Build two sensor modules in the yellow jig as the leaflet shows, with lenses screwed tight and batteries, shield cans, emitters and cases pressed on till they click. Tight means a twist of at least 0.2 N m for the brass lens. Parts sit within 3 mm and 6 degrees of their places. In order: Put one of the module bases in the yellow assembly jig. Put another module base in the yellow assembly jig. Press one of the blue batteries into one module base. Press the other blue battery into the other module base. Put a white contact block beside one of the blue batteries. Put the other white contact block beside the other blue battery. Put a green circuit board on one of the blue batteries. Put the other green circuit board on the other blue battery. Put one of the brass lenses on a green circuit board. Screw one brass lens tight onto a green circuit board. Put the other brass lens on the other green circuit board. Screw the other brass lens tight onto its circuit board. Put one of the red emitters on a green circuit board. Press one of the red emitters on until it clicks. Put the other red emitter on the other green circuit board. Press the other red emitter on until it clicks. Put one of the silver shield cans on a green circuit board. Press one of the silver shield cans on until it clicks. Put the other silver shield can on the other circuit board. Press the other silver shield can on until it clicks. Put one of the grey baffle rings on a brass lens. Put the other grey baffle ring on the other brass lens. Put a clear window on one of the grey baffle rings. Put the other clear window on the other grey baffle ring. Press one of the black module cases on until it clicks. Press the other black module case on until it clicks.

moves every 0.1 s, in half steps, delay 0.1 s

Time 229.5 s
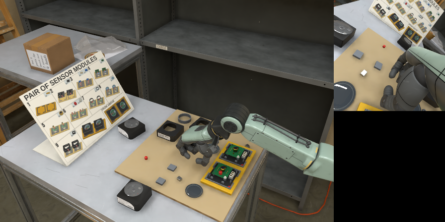C535 R512689449499600501423498563010t522535628i524577631m508552590r487548579e617649395

R403498542500498502500
R403502542t500501500
R407508541
R418516536503500503500
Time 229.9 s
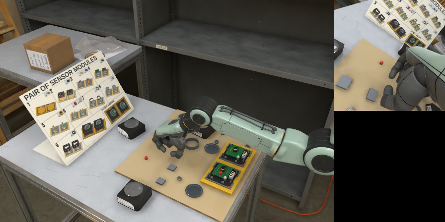C535 R490690459499600501422499563008t522537629i524576631m508552590r487548579e597642405

R431524531503498503500t501501500
R442526524i500499500
R455522519
R470518513t500501500
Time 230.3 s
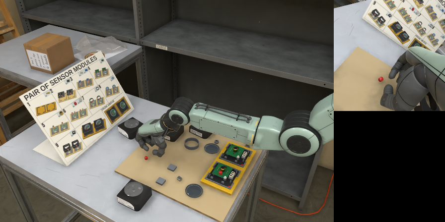C535 R475695466499600502421498562007t523538629i524575631m508552590r487548579e579630413

hold
hold
R502500500500500502500
hold
